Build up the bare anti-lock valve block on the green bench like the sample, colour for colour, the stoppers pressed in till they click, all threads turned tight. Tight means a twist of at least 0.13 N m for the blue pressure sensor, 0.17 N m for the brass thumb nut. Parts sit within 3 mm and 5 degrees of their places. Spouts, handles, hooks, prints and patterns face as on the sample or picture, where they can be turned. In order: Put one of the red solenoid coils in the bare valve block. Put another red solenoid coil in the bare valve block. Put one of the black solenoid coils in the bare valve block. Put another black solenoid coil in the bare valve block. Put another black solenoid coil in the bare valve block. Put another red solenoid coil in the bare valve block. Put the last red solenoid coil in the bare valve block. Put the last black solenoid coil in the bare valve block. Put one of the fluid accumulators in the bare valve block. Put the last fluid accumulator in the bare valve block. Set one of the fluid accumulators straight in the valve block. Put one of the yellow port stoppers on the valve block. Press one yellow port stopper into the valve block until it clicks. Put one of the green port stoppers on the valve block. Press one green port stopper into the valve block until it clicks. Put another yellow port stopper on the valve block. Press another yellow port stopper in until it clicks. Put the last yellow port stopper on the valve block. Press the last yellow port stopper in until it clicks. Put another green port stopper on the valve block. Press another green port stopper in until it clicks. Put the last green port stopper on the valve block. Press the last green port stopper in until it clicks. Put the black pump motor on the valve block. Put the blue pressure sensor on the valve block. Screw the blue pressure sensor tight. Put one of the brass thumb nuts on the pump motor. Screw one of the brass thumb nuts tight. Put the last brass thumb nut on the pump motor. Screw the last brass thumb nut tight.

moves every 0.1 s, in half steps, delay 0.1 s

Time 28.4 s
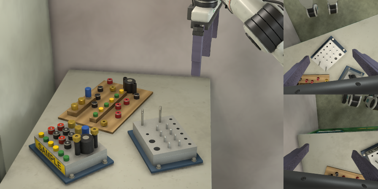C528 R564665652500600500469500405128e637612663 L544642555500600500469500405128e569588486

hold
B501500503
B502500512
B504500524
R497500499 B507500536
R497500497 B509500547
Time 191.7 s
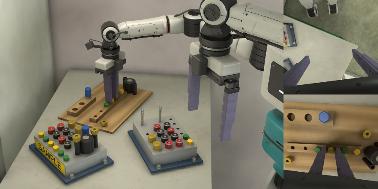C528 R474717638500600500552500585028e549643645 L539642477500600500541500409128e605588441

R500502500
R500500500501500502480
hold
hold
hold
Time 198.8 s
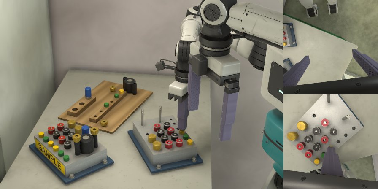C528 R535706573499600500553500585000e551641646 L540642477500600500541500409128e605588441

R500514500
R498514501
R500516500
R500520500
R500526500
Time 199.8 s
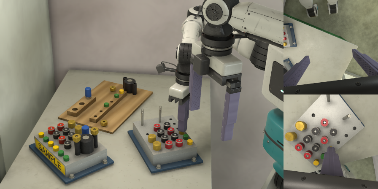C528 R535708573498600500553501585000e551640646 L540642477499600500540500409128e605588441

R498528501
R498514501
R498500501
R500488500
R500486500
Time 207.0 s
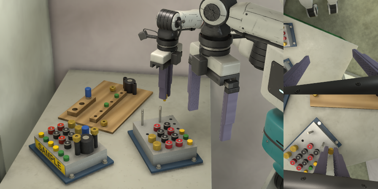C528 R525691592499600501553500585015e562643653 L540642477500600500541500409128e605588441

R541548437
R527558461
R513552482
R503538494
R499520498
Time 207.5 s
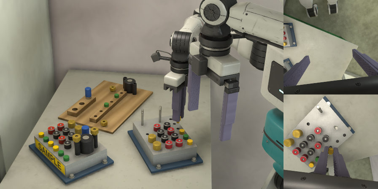C528 R532704580500600500553500585015e558643651 L539642477500600500541500409128e605588441

hold
hold
hold
R501502502
R501506502
R501508502
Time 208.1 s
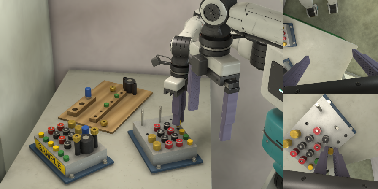C528 R532706580500600500553500585015e558643651 L540642477500600500541500409128e605588441

R501510502
R500510500
R500510500
R500510500
R500510500
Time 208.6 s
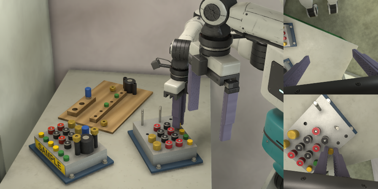C528 R532709581500600500553500585015e558644651 L539642477500600500541500409128e605588441

R500510500
R500510500
hold
R500508500
hold
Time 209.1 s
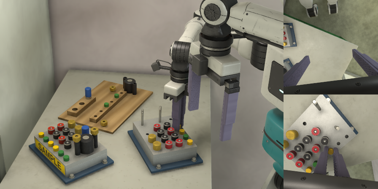C528 R532710580500600500553500585015e558644651 L540642477500600500541500409128e605588441

hold
R500502500500500500510
R500500500500500500507
R500498500
hold
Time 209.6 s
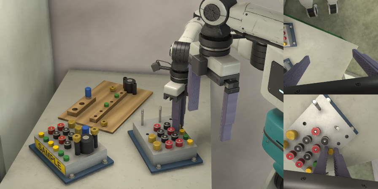C528 R532710580500600500553500585022e558644651 L539642477500600500541500409128e605588441

hold
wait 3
R500484500
R503472501
R503478501
hold
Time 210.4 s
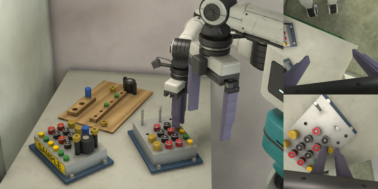C528 R533706580499600500553500585023e558643651 L540642477500600500541500409128e605588441

hold
R500502500499500498477
hold
R500500500
hold
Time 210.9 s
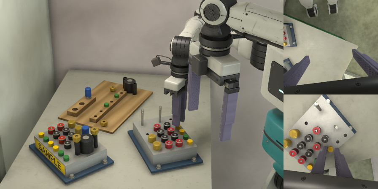C528 R533706581500600500553500585023e559643651 L540642477500600500541500409128e605588441

hold
hold
hold
R500506500
R500512500
R500514500
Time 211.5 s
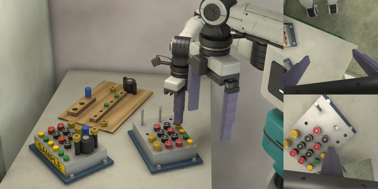C528 R533707581500600500553500585000e559644651 L540642477500600500541500409128e605588441

R500512500
R500514500
R500520500
R500526500
R500530500
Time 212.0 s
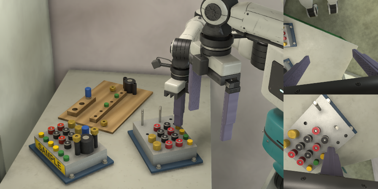C528 R533708581500600500553501585000e559644651 L540642477499600500541500409128e605588441

R500536500
R500542500
hold
R500538500
R500526500
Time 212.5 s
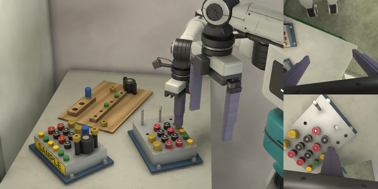C528 R533708581499600500553501585000e559644651 L540642477499600500541500409128e605588441

R500512500
R499498498
R499486498500500500500
R500484500
R500492500
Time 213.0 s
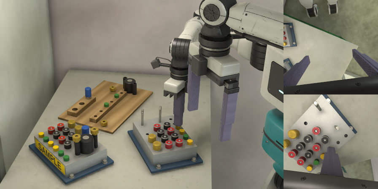C528 R533706580500600500553500585000e558644651 L539642477500600500541500409128e605588441

hold
hold
R500482500
R500464500
R500446500
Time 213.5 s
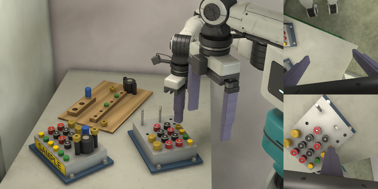C528 R533702581500600500553500585000e558643651 L540642477500600500541500409128e605588441

R496440502
R485450510
R471468522500500500528
R447484542
R426494560
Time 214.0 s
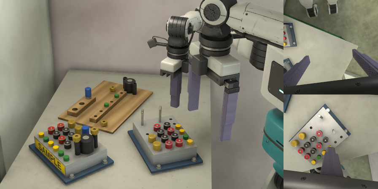C528 R526690586500600500553500585006e558642651 L540642477500600500541500409128e605588441

R416504568
R416512568
R415516566
R415518566
R415520566
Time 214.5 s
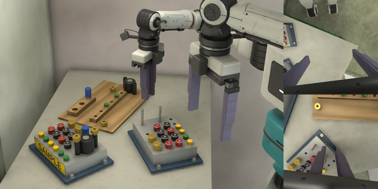C528 R503693604501600499553500585028e559643651 L540642477500600500541500409128e605588441

R416520568
R416520568
R415524566e468494479 Le498500501
R416532563
R421538560
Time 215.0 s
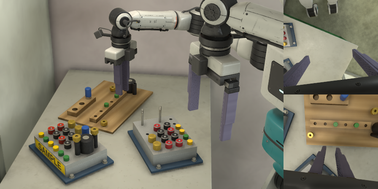C528 R481699622501600499553500585028e551642646 L539642477500600500541500409128e605588441

R438550549
R454554536
R472548520
R486538508
R495522503
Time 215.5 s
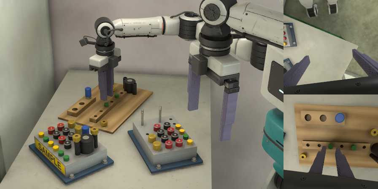C528 R470711630501600499553500585028e544645641 L539642477500600500541500409128e605588441

hold
hold
hold
R501508497
R500516496
R499518498
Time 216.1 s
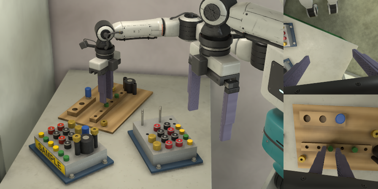C528 R470713630500600500553500585028e545645641 L540642477500600500541500409128e605588441

R500516500
R500516500
R500516500
hold
hold
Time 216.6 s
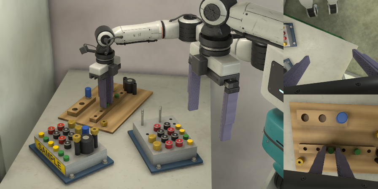C528 R470718630500600500553500585028e544646640 L539642477500600500541500409128e605588441

R500500500500500500480
hold
hold
hold
hold
hold
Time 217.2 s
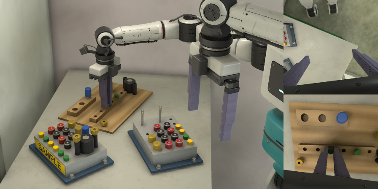C528 R470718630500600500553500585016e544646640 L539642477500600500541500409128e605588441

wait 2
R500482500
R502460499
R504436495
R513420491
R532412479
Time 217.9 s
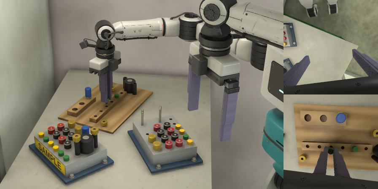C528 R471707629500600500553500585016e545643642 L539642477500600500541500409128e605588441

R550416466
R569434454
R579454444
R588472439
R593486437
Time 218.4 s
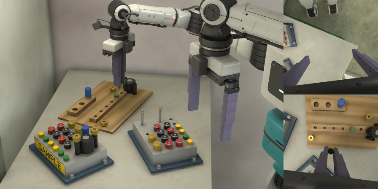C528 R487689617499600500553500585016e555642649 L540642477500600500541500409128e605588441

R594492434
R594494434
R594496434
R594500434
R594508434
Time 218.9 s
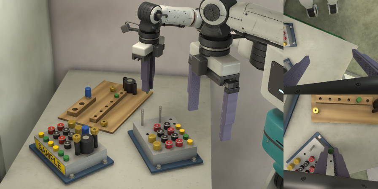C528 R512687600499600501553500585016e562642653 L540642477500600500541500409128e604588441

R589516437
R568526452
R542538468
R521556484
R508568494
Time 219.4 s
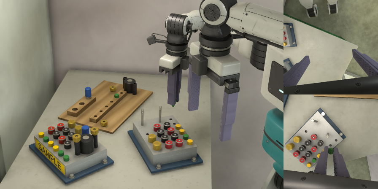C528 R530694588500600500553500585016e563643654 L540642477500600500541500409128e605588441

R502560499
R500544500
R500522500
R500506500
hold
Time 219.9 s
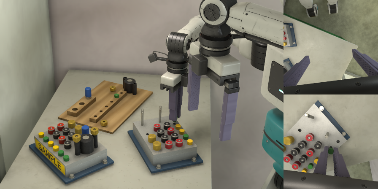C528 R530706588500600500553500585016e565643654 L539642477500600500541500409128e605588441

hold
R500502500
R498506501
R499508503
R501510502
R500510500
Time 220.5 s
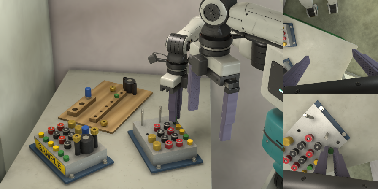C528 R530707588500600500553500585016e565643655 L539642477500600500541500409128e605588441

R500510500
R500510500
R500510500
R500508500
R500508500
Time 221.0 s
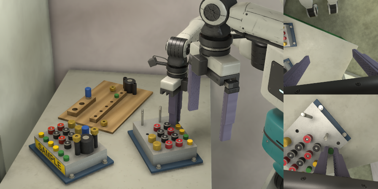C528 R530710588500600500553500585016e565644655 L540642477500600500541500409128e605588441

R500508500
hold
hold
R500504500500500500510
R500500500500500500506
hold
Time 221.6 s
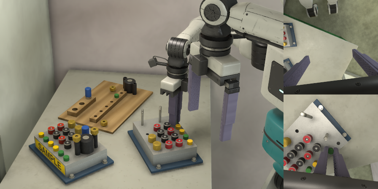C528 R530710588500600500553500585026e565644655 L539642477500600500541500409128e605588441

hold
hold
hold
hold
hold
R500484500
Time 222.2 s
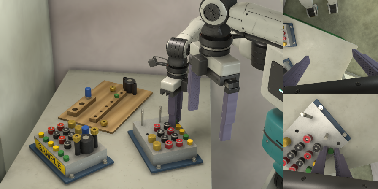C528 R530710588500600500553500585022e565644655 L539642477500600500541500409128e605588441

R500470500502500499500
R500478500
hold
R500500500
R500500500500500500478
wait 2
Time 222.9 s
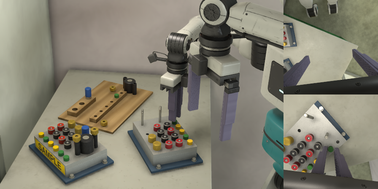C528 R530706588500600501553499585022e564643654 L540642477500600500541500409128e605588441

hold
hold
hold
hold
R500506500
R500512500
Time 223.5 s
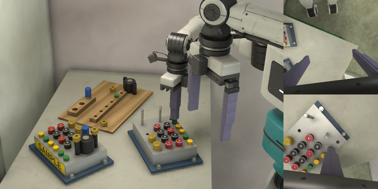C528 R530706588500600501553499585000e564643654 L540642477500600500541500409128e605588441

R500514500
R500512500
R500514500
R500520500
R500526500
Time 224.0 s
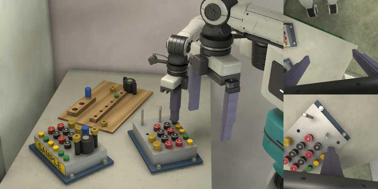C528 R530708588499600501553500585000e564643654 L540642477500600500541500409128e605588441

R501532502
R501536502
R501540502
hold
hold
R501528502
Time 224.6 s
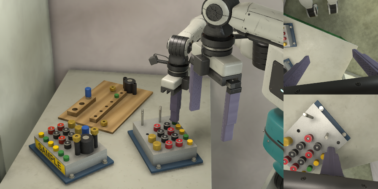C528 R530708588499600501553500585000e565643654 L540642477499600500541500409128e605588441

R501514502
R500498500
R500486500
R500484500
hold
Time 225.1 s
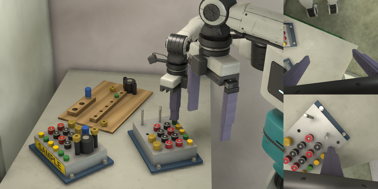C528 R530706588500600501553499585000e564644654 L540642477500600500541500409128e605588441

hold
hold
R500484500
R498468501
R490466510
R480470522
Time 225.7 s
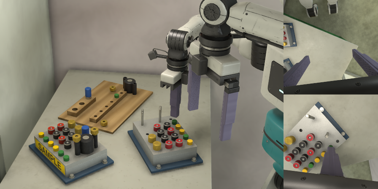C528 R530701588500600500553500585000e564643654 L540642477500600500541500409128e605588441

R463478545
R445488566500500500528
R434498576
R432504580
R432508580
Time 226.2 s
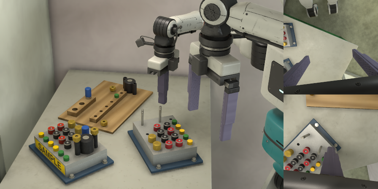C528 R516697603501600500553500585000e569642656 L540642477500600500541500409128e605588441

R432512580
R430514581
R429514579
R431514578
R431514578
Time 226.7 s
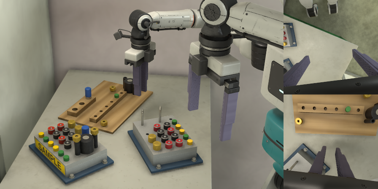C528 R498700625501600500553500585028e565643655 L539642477500600500541500409128e605588441

R431518578
R433524574
R443532562
R456536549
R473536530e481502490
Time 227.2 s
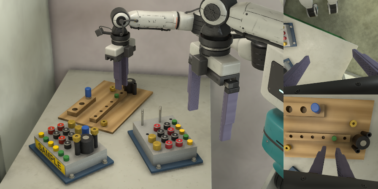C528 R481707644501600499553500585028e555645649 L539642477500600500541500409128e605588441

R486532512e494500497
R495518503e500500500
Re501500502
hold
hold
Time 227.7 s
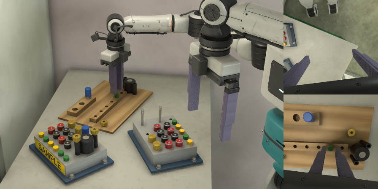C528 R479712647500600500553500585028e554645648 L539642477500600500541500409128e605587441

R499508498
R499516498
R499520498
R500518500
R500516500
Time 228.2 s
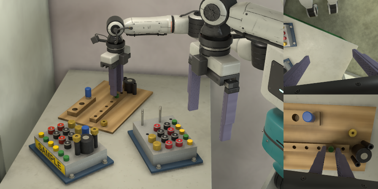C528 R478715647500600500553500585028e554646648 L539642477500600500541500409128e605587441

R500516500
hold
hold
R500500500
R500500500500500500480
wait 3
